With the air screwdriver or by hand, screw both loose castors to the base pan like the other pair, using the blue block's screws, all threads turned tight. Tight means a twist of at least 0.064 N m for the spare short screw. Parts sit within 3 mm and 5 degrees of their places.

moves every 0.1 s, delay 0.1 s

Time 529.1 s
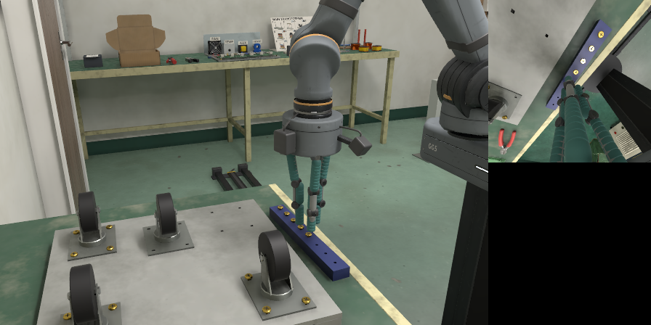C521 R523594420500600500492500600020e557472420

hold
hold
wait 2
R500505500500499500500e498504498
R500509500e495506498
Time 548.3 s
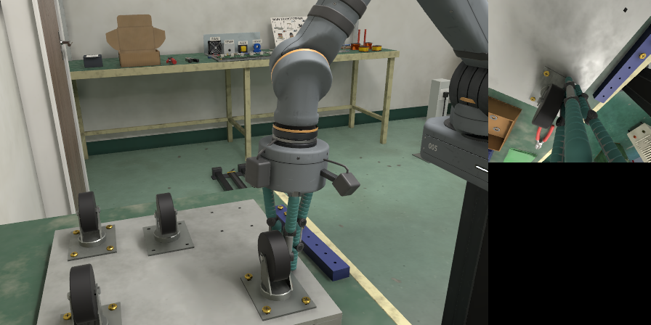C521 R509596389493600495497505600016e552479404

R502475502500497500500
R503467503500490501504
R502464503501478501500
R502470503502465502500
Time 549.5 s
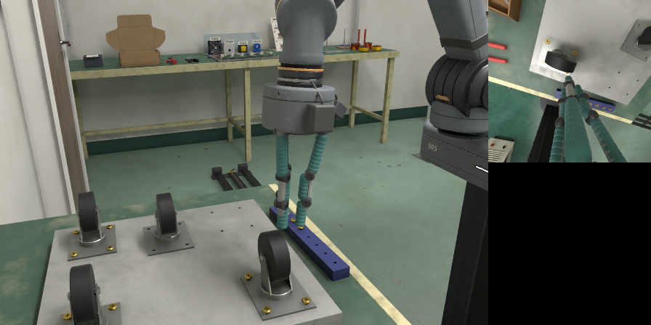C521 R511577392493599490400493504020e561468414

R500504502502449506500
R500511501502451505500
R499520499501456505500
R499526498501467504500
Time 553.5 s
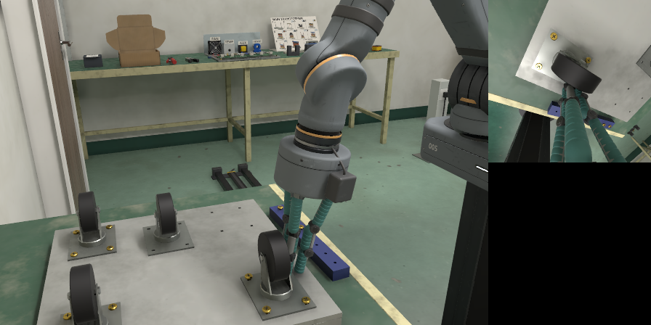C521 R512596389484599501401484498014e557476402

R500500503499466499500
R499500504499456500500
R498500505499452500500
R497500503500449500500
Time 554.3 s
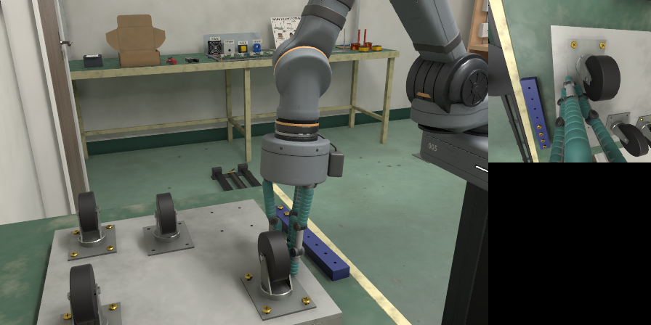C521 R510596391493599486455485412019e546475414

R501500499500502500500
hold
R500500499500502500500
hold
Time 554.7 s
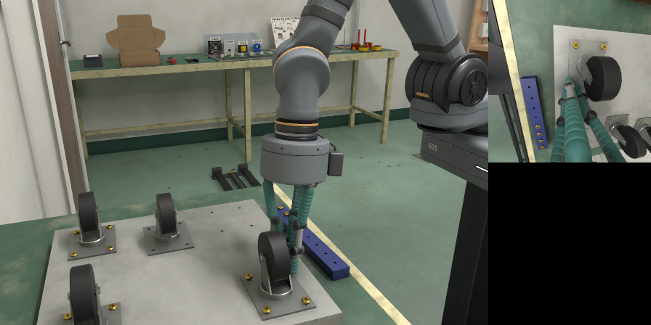C521 R510596391493599486455485412015e546475414

R500500500500504500500
R501500499500519500500
R502500498500537500500e514499485
R503500497500546500500
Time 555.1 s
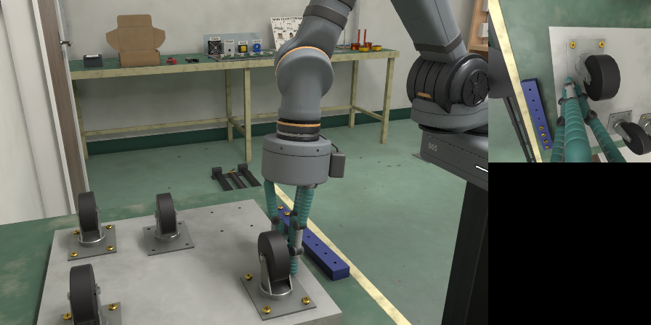C521 R510596391491599487444485419014e548474413

R502500496500547500500
R501500496499547500500
R501500496498546500500
R500500497498530500500
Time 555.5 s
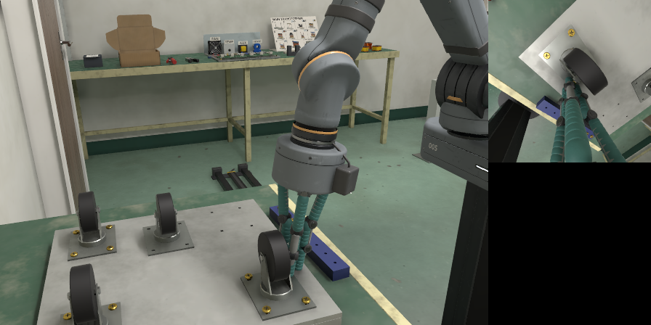C521 R511596390485599496408485465014e555475404

R500500499498511500510
R500500500498502500505
hold
R500500499500500500500
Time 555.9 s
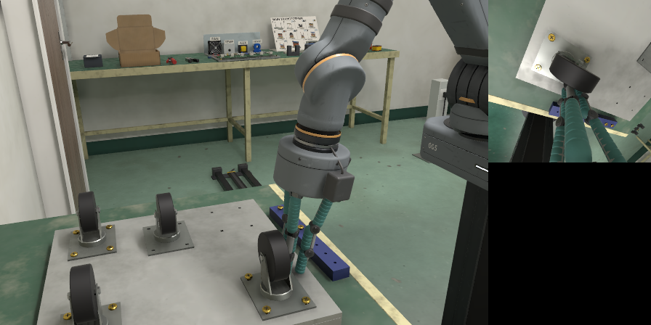C521 R511596389484599500401484500020e556476402

hold
hold
hold
R500500502500479500500
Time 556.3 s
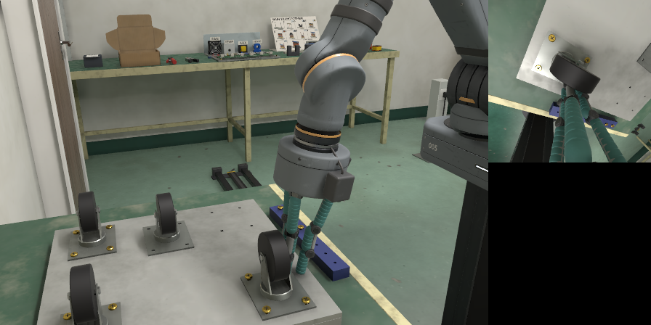C521 R511596388484599500401484500019e556476402

R500500504500459500500
R498500505500452499500
R497500504500451499500
R497500502499451499500
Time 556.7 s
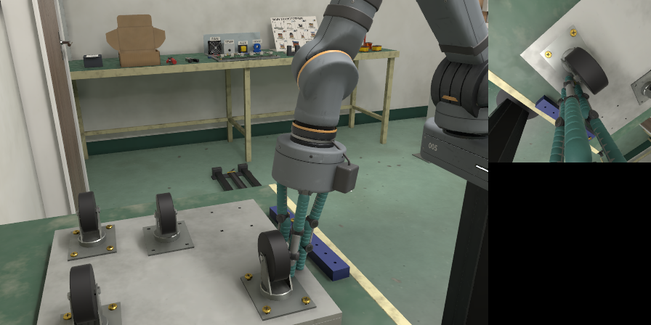C521 R511596390486599493413484454019e552474407

R497500502499454499500e485502515
R497500501499471500500
R499500499499491500481
hold
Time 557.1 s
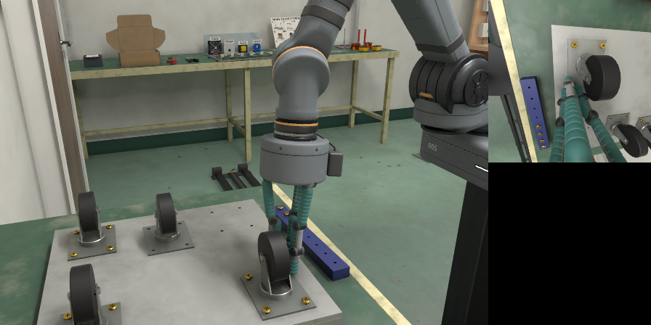C521 R510596391493599487453485413019e546475413

R500500500500501500500
R500500501500502500500
hold
R501500501500501500500
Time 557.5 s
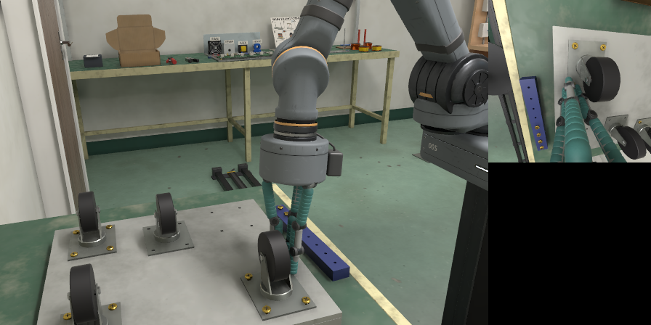C521 R510596390493599486455484412015e546475413

R501500501500505500500
R502500500501521500500
R503500499501538500500
R504500498500546500500
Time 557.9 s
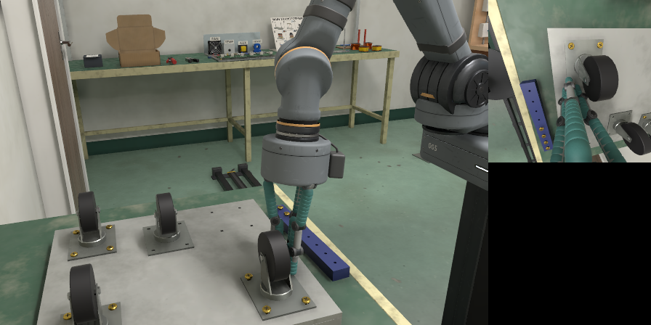C521 R510596390491599487443484420014e548474412

R504500498499547499500
R503500497499547499500
R502500496499545499500
R502500497499529499500
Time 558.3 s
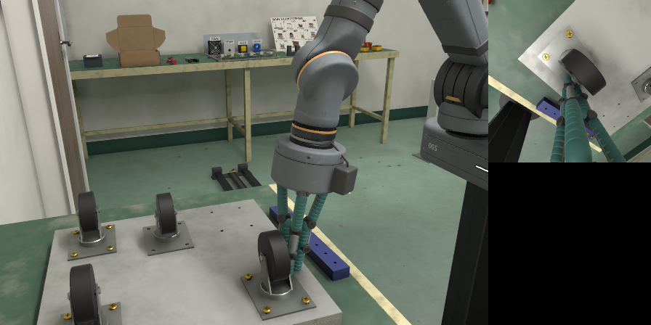C521 R511596389484599497405484475014e555475404

R502500499499508499510
R502500501499484500505
R502500503499466500500
R499500504500456499500
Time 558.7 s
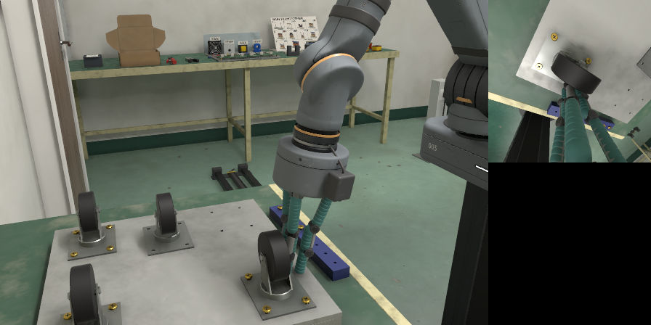C521 R511596389484599499402484489019e556476403

R496500504500451499500
R496500503499449499500
R497500503499450500500e484502517
R498500501499467500500
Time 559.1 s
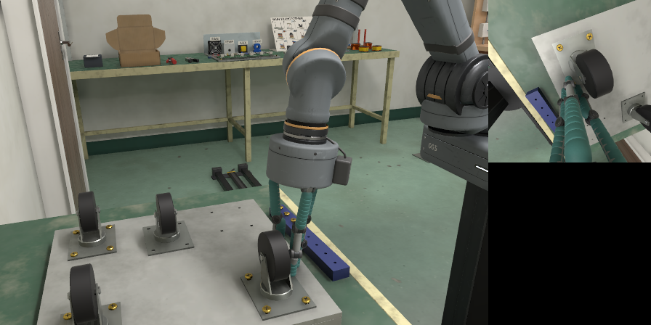C521 R511596390490599489433485428019e549474411

R499500499499488500481
R500500499500499500500
R500500500500502500500
hold
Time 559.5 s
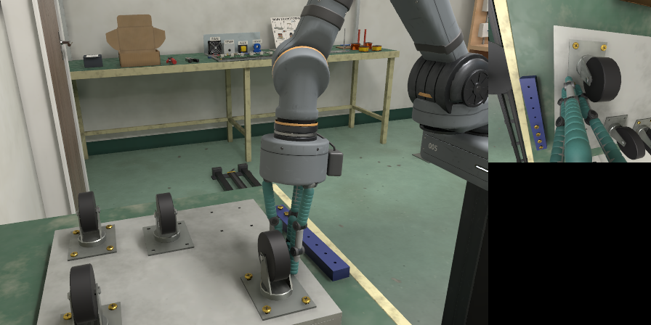C521 R510596391493599486456484412016e546475414

R500500500500502500500
hold
R500500500500504500500
R501500500500519500500
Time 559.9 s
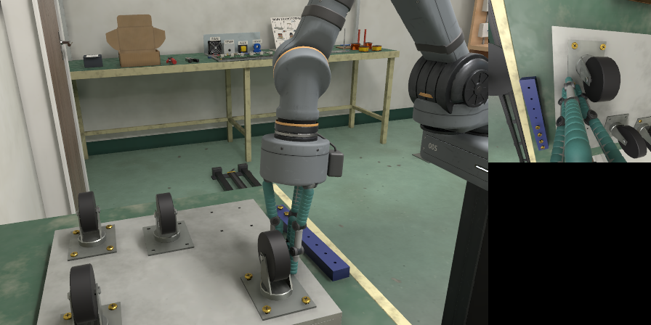C521 R510596391493599486454484413014e547475413

R503500498500537500500
R503500497500546500500
R503500497500547499500
R502500496499547499500
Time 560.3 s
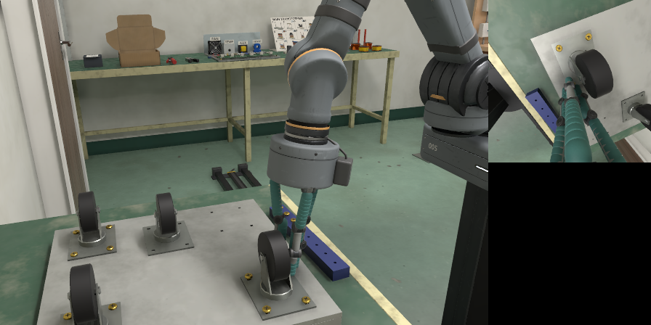C521 R511596390487599490425484435014e551474409

R502500496499545500500
R501500497499530500500
R501500498498511500510
R501500499498502500505
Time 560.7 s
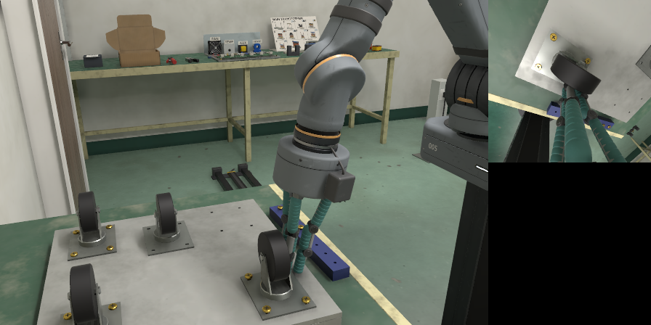C521 R511596389484599501401484498014e556476402

hold
R500500500500500499500
hold
hold
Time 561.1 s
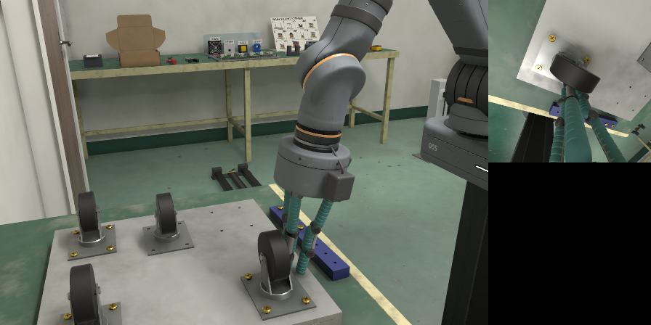C521 R511596389484599500401484500020e556476402

hold
R501500501500479500500
R501500503500458500500
R498500505500451500500
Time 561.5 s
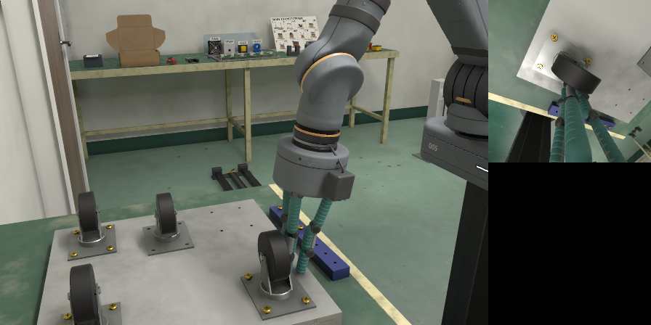C521 R512596389485599498402485488020e555476403

R497500504500451500500
R497500503499451499500e484500518
R496500502499454499500
R497500500499472500500
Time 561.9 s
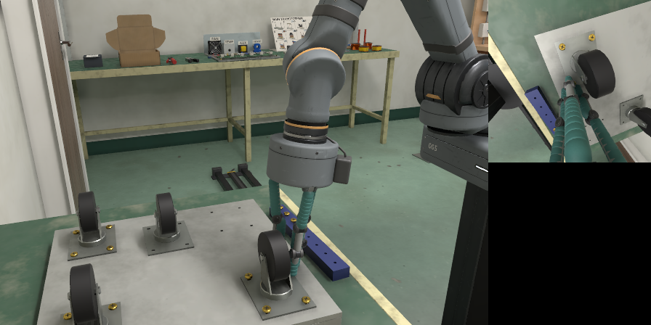C521 R511596391490599489436485425019e549474411

R499500500500491500480
R501500500
R501501500500501500500
R500501500500502500500
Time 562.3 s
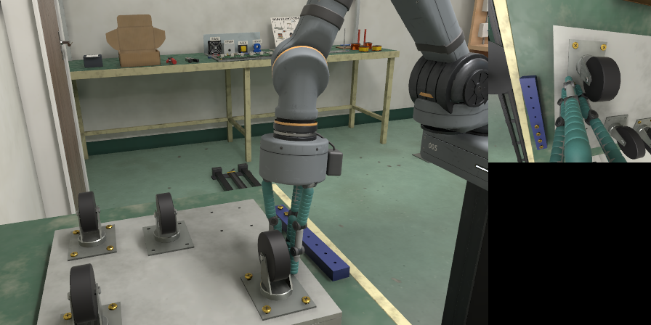C521 R510596391493599486456485412016e546475413

hold
R500500501500501500500
R500500501500505500500
R502500500500521500500
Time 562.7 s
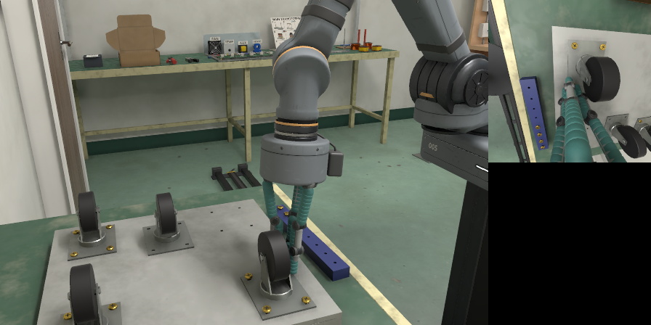C521 R510596391493599486454484412015e547475413

R503500499501538500500
R504500498500546500500
R504500498499548499500
R504500497499548498500
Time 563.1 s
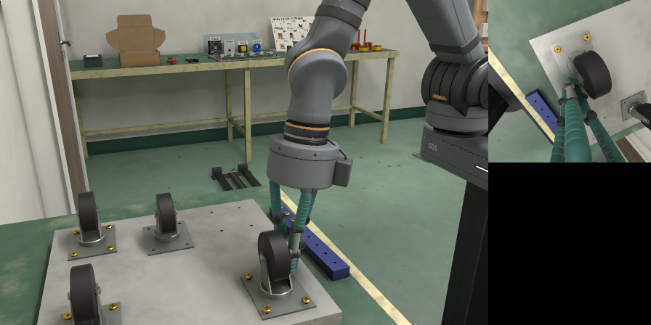C521 R510596390486599492419484444014e552474408

R504500497499544499500
R504500498499528500500
hold
hold
